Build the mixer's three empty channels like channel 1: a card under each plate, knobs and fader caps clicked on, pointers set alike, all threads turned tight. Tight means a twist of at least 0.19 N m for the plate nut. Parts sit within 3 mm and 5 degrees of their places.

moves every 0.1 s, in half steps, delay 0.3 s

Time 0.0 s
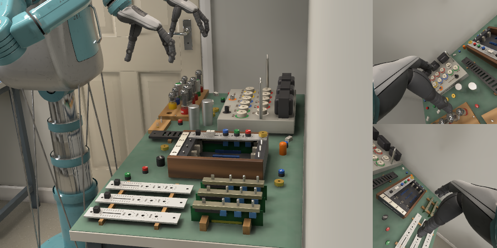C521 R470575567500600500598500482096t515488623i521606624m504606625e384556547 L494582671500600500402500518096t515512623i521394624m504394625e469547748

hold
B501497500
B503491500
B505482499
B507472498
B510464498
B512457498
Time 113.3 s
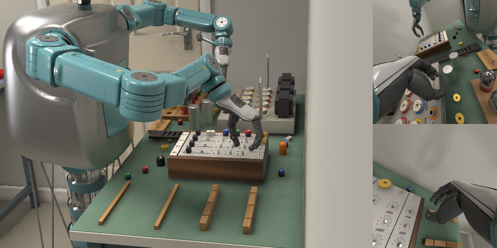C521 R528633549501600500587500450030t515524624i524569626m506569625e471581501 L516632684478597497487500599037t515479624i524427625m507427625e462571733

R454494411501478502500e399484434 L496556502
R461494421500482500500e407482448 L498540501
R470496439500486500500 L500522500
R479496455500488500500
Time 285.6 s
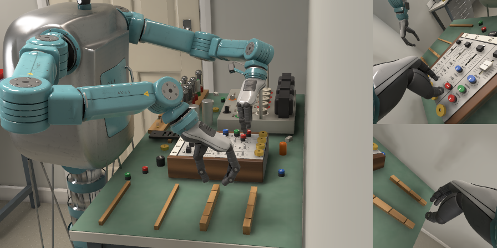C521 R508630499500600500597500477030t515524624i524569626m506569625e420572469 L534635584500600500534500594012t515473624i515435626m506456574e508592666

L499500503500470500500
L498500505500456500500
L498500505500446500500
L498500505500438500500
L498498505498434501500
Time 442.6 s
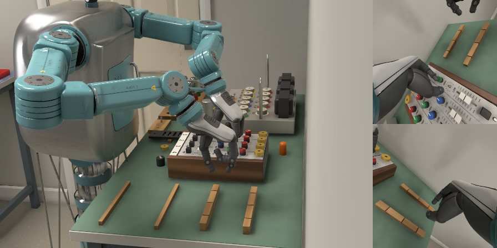C521 R511630511500600500598500478012t515528624i515566625m506544575e423575481 L518637566487599510419484557011t515472625i516436625m506456574e510580649

L493534505i499493502
L493534505
L492530506i499490503
L492518506i498489503
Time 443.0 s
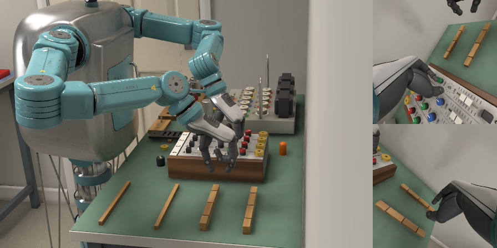C521 R511630511500600500598500478012t515528624i515566625m506544575e423575481 L519638566488599508419485557009t515472625i516439623m506456574e510580649

L492502506i498487504
L493490505
L497480503i499490502
L500476500
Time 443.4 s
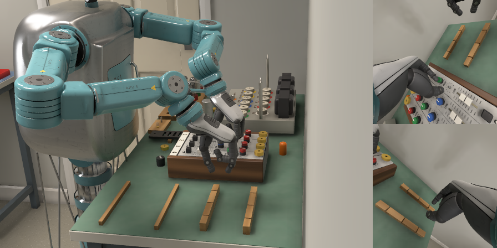C521 R511631511500600500598500478012t515528624i515566625m506544575e423575481 L518638566487599509419485557010t515472625i515437624m506456574e510580649

L500478500i501504499
L500488500i501507499
hold
Li500503499
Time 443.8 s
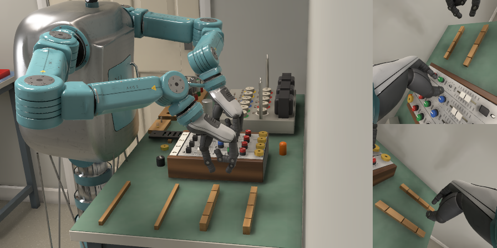C521 R511630511500600500598500478012t515528624i515566625m506544575e423575481 L517634566486599510419483557015t515472625i514427627m506456574e510578649

hold
L501500502t500502499i500499499
L504500520500502500500
L507502543t500502500
L512502571497502499500e517496573
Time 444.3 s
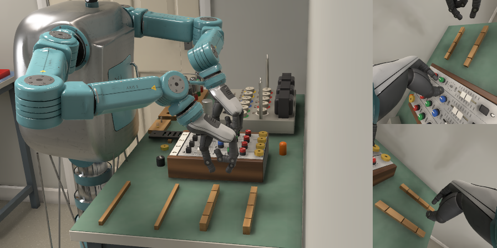C521 R511630511500600500598500478012t515528624i515566625m506544575e423575481 L517633566486598510419483557012t515472625i515434625m506456574e511577649

L516502591497504499500e518494594
L519500603499506498500e512498608
L518502605499506498500e504498609
L519500607499504498500e495496613
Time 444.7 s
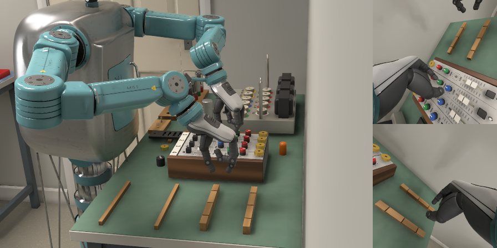C521 R511630511500600500598500478012t515528624i515566625m506544575e423575481 L520633577487599509420484558015t515474625i516433625m506456574e513577658

L519500609499504498500e486494612
L519502607500506500500e477494611
L519502607500506500500e467494609
L519502609499504498500e458494606
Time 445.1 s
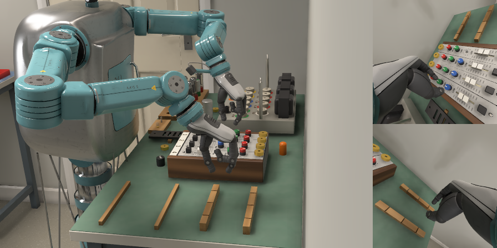C521 R511630511500600500598500478012t515528624i515566625m506544575e423575481 L524633600489599508422486561015t515474625i516433625m506456574e514576682

L518502610499504498500e450492603
L517502608499506498500e443490597
L519500607499506498500
L521500608499504498500
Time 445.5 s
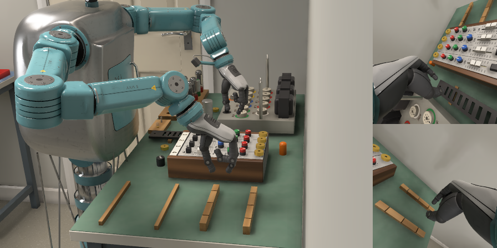C521 R511630511500600500598500478012t515528624i515566625m506544575e423575481 L528633624491599508424488564015t515474625i516433625m506456574e508575706

L519500609497504499500
L519502609497504499500
L519502607499506498500
L519502607499506498500
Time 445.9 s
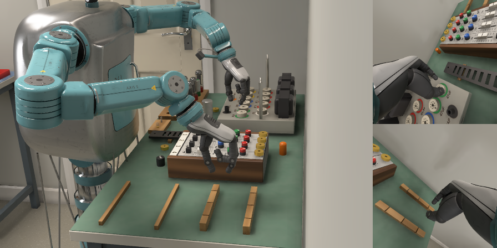C521 R511630511500600500598500478012t515528624i515566625m506544575e423575481 L532633647493600507427490567015t515474625i516433625m506456574e494573726

L519500609499506498500
L519500609499504498500
L521500608499504498500
L519502607499506498500
